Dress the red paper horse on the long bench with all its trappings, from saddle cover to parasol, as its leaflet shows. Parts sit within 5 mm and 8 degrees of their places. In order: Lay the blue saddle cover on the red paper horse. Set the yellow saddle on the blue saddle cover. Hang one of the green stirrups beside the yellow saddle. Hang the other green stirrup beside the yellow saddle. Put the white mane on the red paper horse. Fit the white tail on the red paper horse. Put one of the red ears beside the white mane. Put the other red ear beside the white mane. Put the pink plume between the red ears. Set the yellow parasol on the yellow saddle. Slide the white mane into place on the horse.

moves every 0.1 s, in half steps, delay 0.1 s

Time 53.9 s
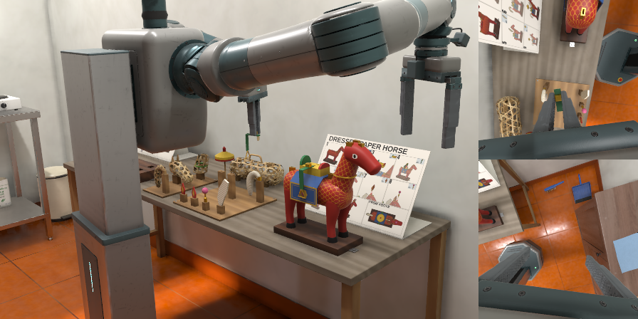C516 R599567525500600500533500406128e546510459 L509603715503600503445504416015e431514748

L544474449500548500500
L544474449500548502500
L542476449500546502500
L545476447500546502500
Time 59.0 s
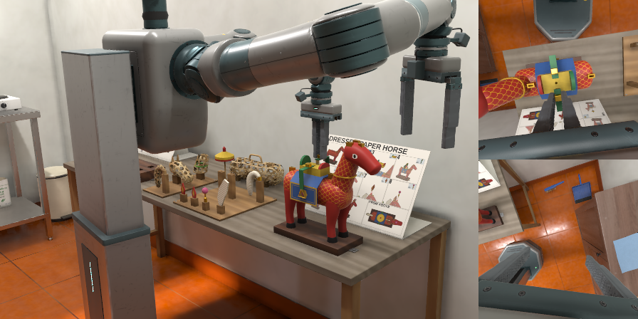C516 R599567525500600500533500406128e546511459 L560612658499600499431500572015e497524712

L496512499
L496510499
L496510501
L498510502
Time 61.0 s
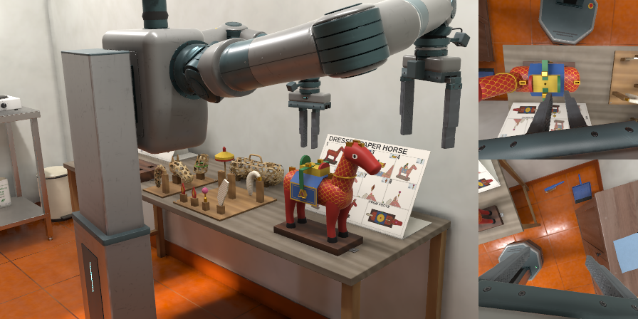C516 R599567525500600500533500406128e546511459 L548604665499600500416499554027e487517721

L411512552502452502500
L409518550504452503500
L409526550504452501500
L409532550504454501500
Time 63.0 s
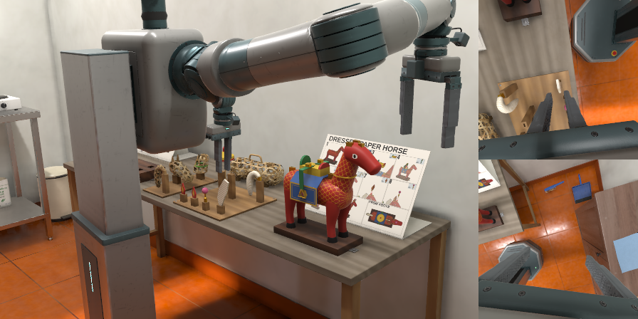C516 R599567525500600500533500406128e546511459 L477634705496600506427501432027e421533750

L493502503
hold
hold
hold
L498508500
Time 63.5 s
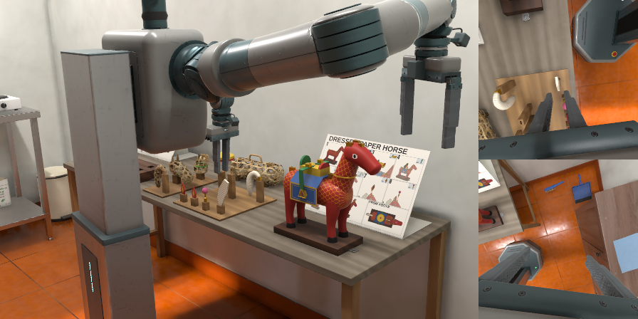C516 R599567525500600500533500406128e546511459 L476635706495600506428500430027e419534750

L498518498
L498534498500502500500
L498546500
L498556500
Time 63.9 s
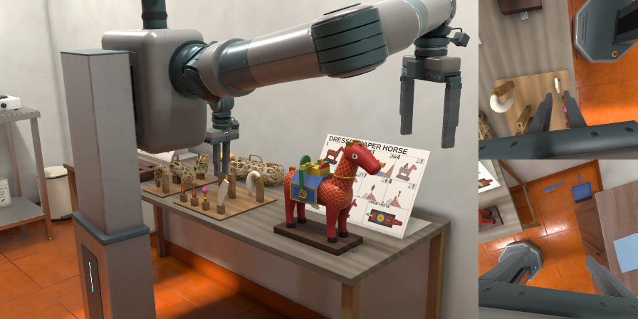C516 R599567525500600500533500406128e546511459 L476640705495600506428500431027e420537750

L498560500
L498560500e517532495
L498558502e517528495
L498546500
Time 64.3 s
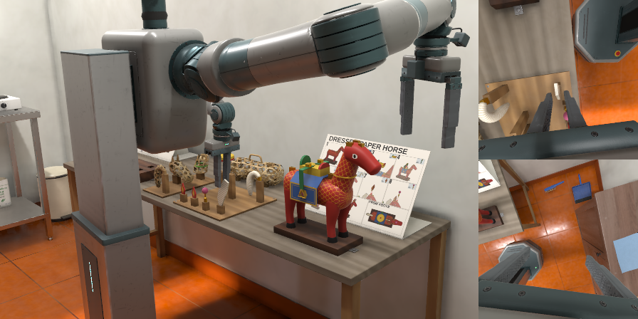C516 R599567525500600500533500406128e546510459 L476650705494600506428500431027e423542749

L498534500
L498518500
hold
hold
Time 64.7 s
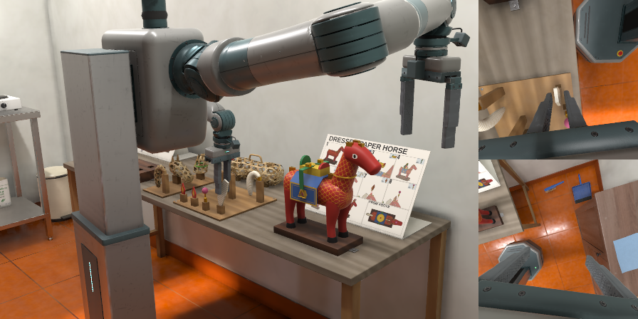C516 R599567525500600500533500406128e546510459 L476655705495600506428500431027e424545748

L498500500500500500480
hold
L498500500
hold
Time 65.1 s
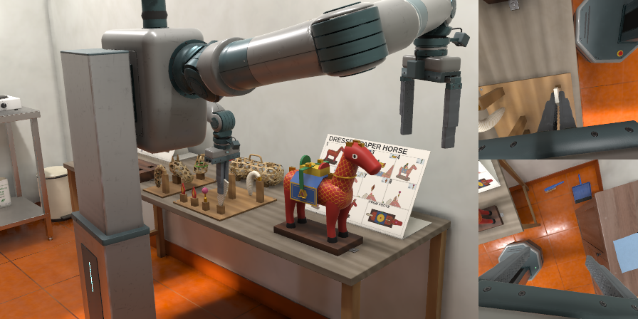C516 R599567525500600500533500406128e546510459 L476655705495600506428500431006e424545748

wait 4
L498502500
hold
hold
L498484500
L498464498
L510428492
L524404482498500500500e513448505
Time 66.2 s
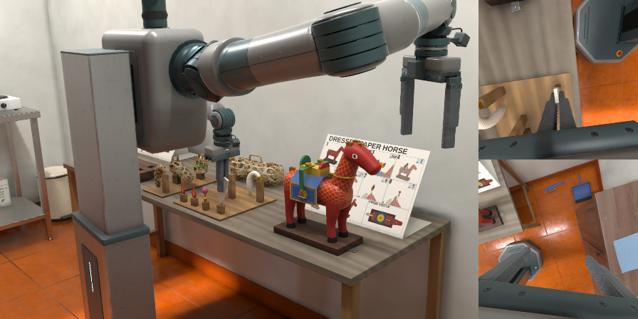C516 R599567525500600500533500406128e546510459 L477650705495600506428500431006e423542749

L547394466e545444500
L564398451498500500500e574444494
L578404441
L581406438
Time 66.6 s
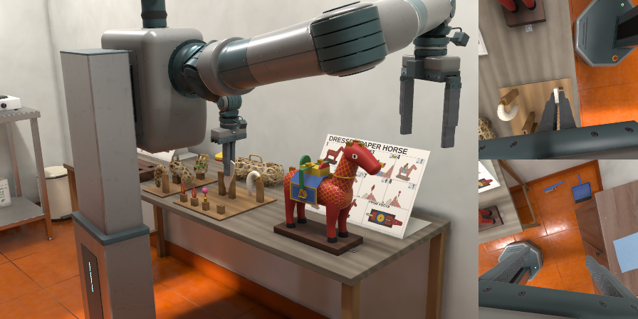C516 R599567525500600500533500406128e546510459 L487633698495600505428500431006e433533748

L581406436498500498500
L581406438
L581406438e591442470
L581406438e592440464
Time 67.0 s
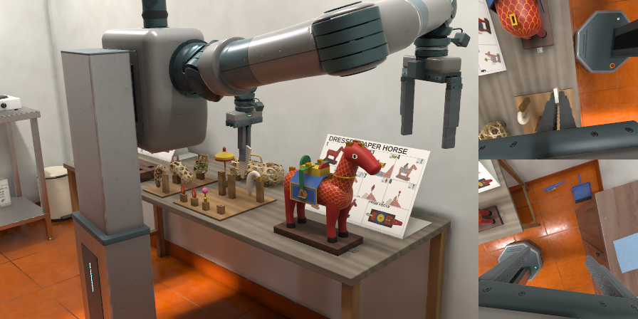C516 R599567525500600500533500406128e546510459 L500619689496600505428500431006e445527746

L583408438498500500500e589438458
L583410436496500499500
L586410435
L586414433498500498500
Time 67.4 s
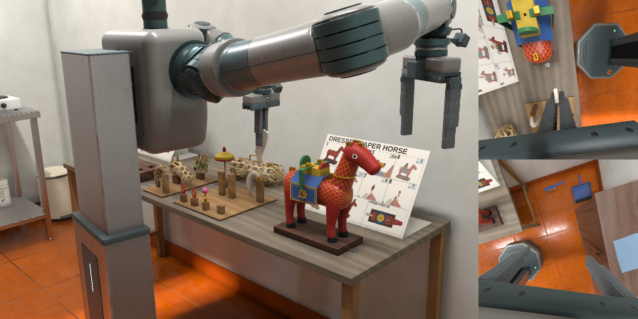C516 R599567525500600500533500406128e546511459 L517601677496600503428499431006e464514737

L590424432498500498500
L595434428
L600446425496500497500
L604456422e590480421
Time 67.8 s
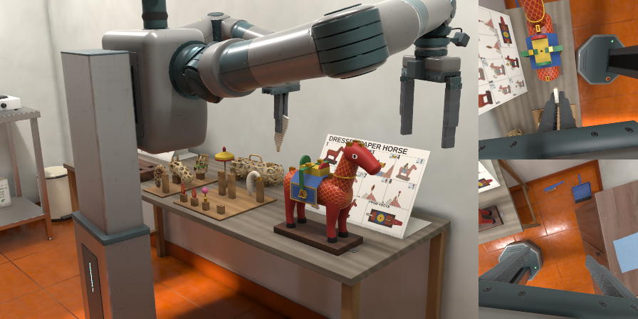C516 R599567525500600500533500406128e546511459 L533589665497600502428499431006e479508726

L605468420497500495500e589486415
L607474418
L607482418
L607490420499498496500
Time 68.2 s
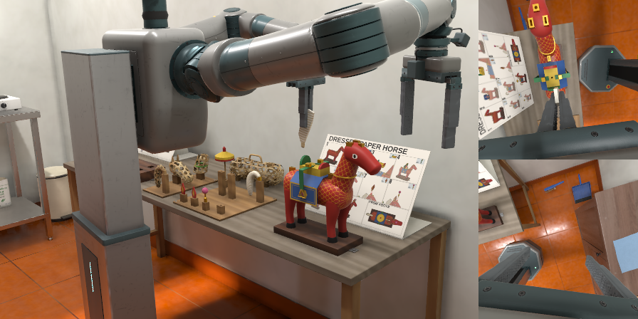C516 R599567525500600500533500406128e546510459 L552584651498600501428499431006e495506711

L595516428
L578544441
L547570464499500496500
L521580484
